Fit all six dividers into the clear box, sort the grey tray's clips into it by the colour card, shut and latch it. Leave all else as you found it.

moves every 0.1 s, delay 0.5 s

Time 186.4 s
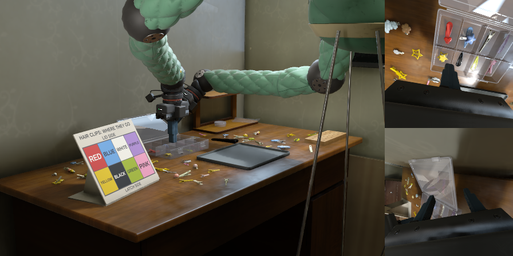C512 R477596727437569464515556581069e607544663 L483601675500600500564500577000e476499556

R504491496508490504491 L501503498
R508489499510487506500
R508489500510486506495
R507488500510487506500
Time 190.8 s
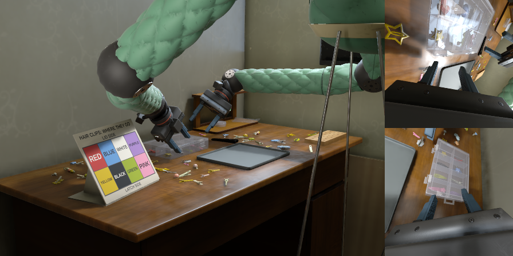C512 R503594707441571462420454539059e644543661 L492601664544573552547432556050e468525513

R487499484482526483500
R487499484482527482500
R487500484483526482500
R487501483483527482500
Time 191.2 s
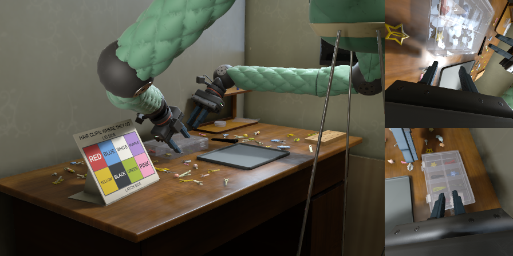C512 R498594702445576466432482571019e640545659 L492601664544573552547432556050e468525513

R487502483482527483500e469511487
R488504482483526483500e469511485
R487503482483526483500
R489504484483526483500
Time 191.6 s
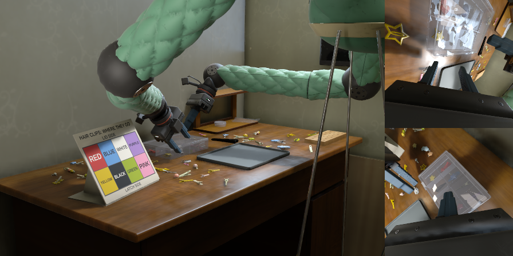C512 R491595695452581465469522593000e631549655 L492601664544573552547432556050e468525513

R491505485484524484500
R492503487488519487500
R494503490491515490500
R497501494494509495500
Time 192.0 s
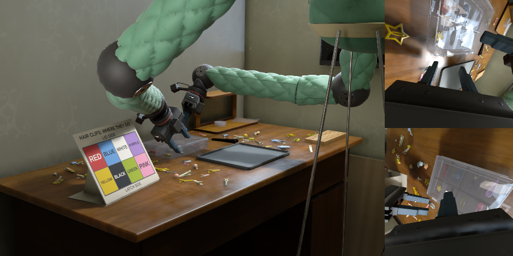C512 R486596687459583462515548587000e620554649 L492601664544573552547432556050e468525513

R499500496497504498500
R500499498499501499500
hold
hold
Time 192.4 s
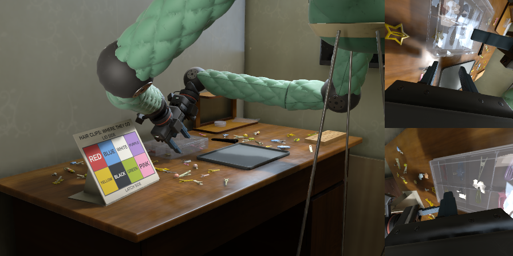C512 R482599682463582457549556567000e613557644 L492601664544573552547432556050e468525513

hold
R501502498 L501503502500499500500
R501505498 L502508505
R501506498 L503510506
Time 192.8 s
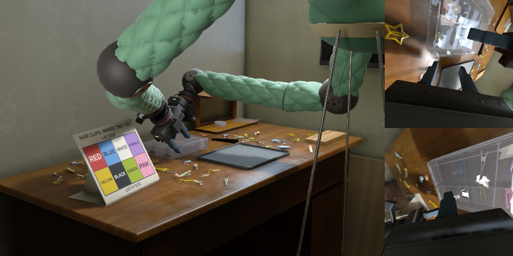C512 R482599682463582456553557563000e612557643 L492601664544573552547432556050e468525513

R501505498 L502509506
R500504497 L504505507
R500504497 L505501507
L504498504
L502496501
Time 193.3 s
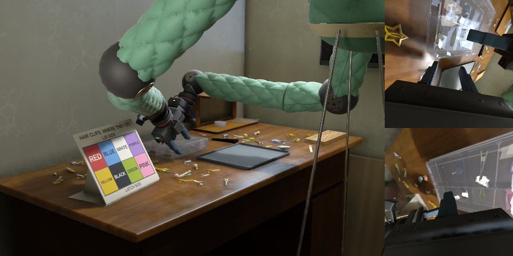C512 R482601682463582456552557563000e612557642 L493604666544573552547432556050e470526516

L502495499
L504494498
L504493498
L504493499
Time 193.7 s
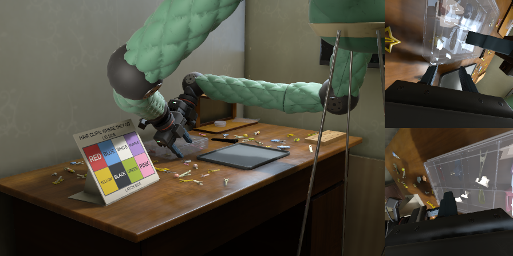C512 R482602681463582456552557563000e612557642 L494606669544573552547432556050e473526519

L503492499
L502492500
L501492501
L500493502
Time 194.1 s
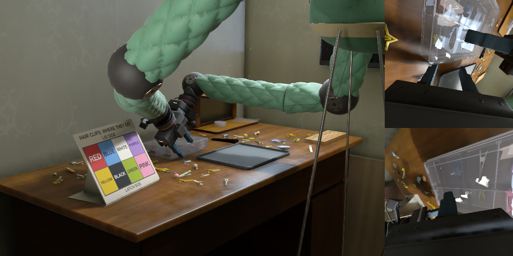C512 R482602681463582456552557563000e612557642 L495605668543573552547432557051e472526518

L500492503
L501491503
L501490504
L501491503
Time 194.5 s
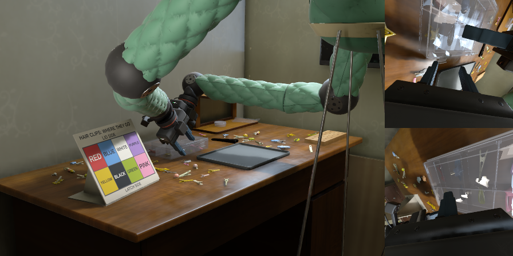C512 R482602682463582456552557563000e612557642 L496604668543574552547432557050e471526518

L498493503
L496496503
L495498503
L495498503
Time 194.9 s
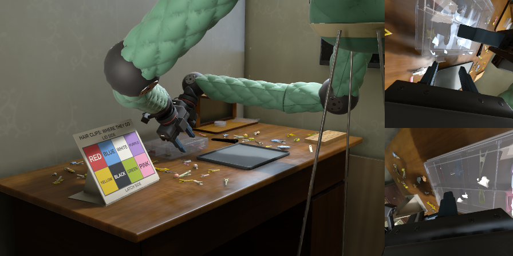C512 R482602682463582456552557563000e612557642 L496601669544573552546432557050e470524519

L495498503
L496499502
L497499502
hold
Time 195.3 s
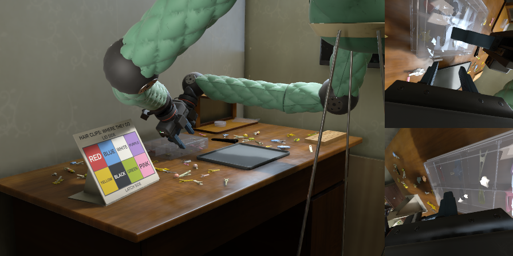C512 R482602682463582456552557563000e612557642 L495599671544573552547432557050e470524520

hold
L502499498
R502502496 L506499495
R505493499499499500500 L507498494
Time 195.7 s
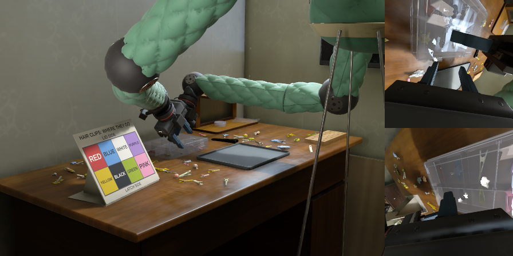C512 R481602682463582457552557563000e612557642 L494599671544573552546432557050e471523521

R511485503498499501540 L503497496
R524481512497500502540
R537485518496500503540
R545488522496500504540
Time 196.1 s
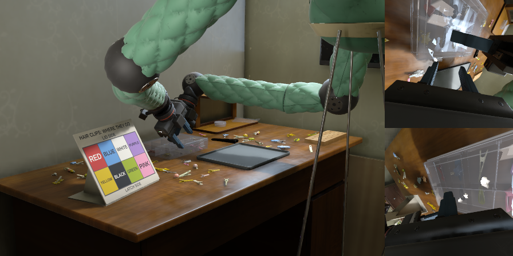C512 R481602682463582456552557563000e612557642 L495599671544573552546432557050e471523521

R547490522496500504531e525497505
R547494518495500503500
R541501509495500503500 L500498498500500500460
R528509496497500503500 L498491498500500500460
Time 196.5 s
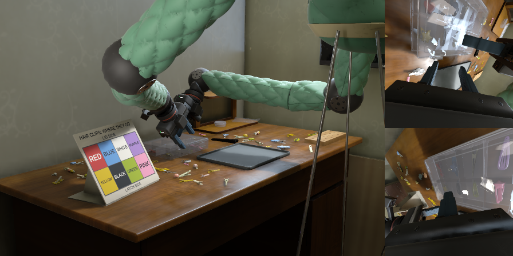C512 R489597685461580453551561561008e616557643 L496599670544573552547432556050e470524519

R514515484498500502500 L497484501500500500460
R504512483498500501500 L496486515499500502460
R501507489 L496494530497500503500
L496501541495500504500
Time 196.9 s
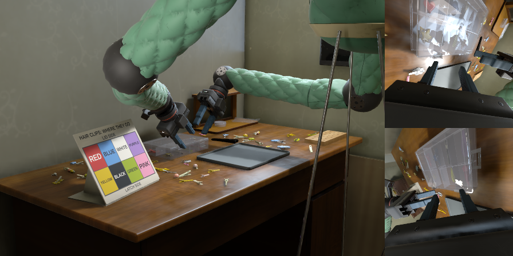C512 R508595694457574448547567557050e630556645 L496599670543573552547432556050e470524519

L497505543494499504500
L501506538495500504500
L503506527497500504500
R500497497 L503504517498500503500
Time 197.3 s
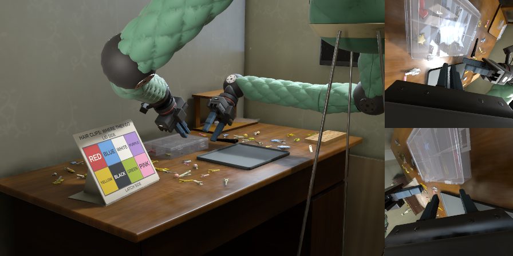C512 R514600689455571446545570554050e637557640 L495594675542575551548433557000e469521521

L502502508499499502500
L501500503
hold
hold
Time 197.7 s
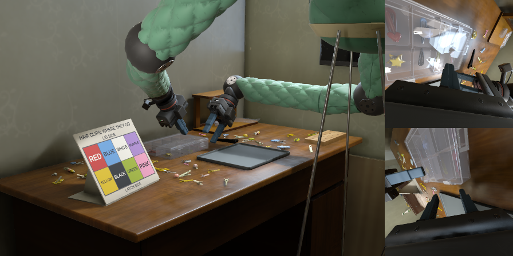C512 R514601690455571446545571554050e637558639 L494597692539580545551440562000e478515544

hold
hold
R497503498 L500502498
R493508497 L499506498
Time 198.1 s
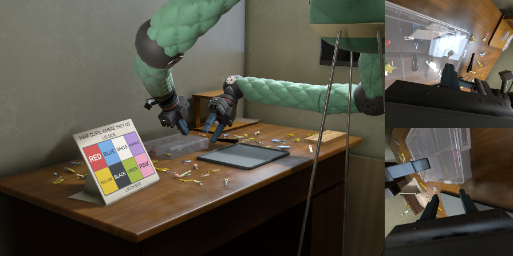C512 R514600689455571446545570555050e637558639 L494599696537582544552442563000e483513551

R492510497 L500507499
R492509497 L501504500
R492506495 L501503500
R493502493 L500503499
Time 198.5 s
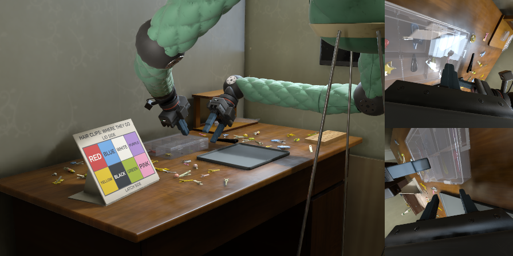C512 R513601689455571446545570554050e637558639 L494600696536582544552442563000e484514551

R496499495 L500503498
R499497497
R501495497
R502494496
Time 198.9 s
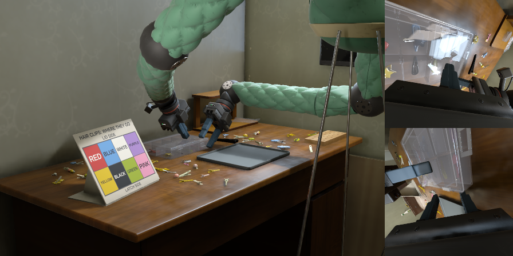C512 R509606688455571446545571554050e633559639 L494602697537582545552442563000e486514553

R502493496500499501500
R502492496
R501492497
R499492497
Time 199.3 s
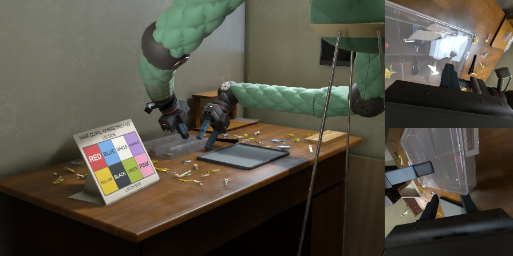C512 R509606687455571446546570555050e633559638 L494602697537582545552442563000e486514553

R498492498
R497492499
R496492499
R495491498 L503503498
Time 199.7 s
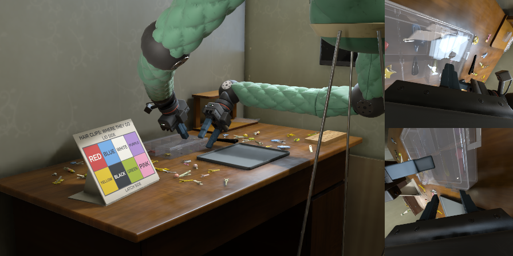C512 R510604686456571445545570555050e635559638 L494602697537582545552442563000e486514553

R495490497
R495491498
R495493500
R495496502
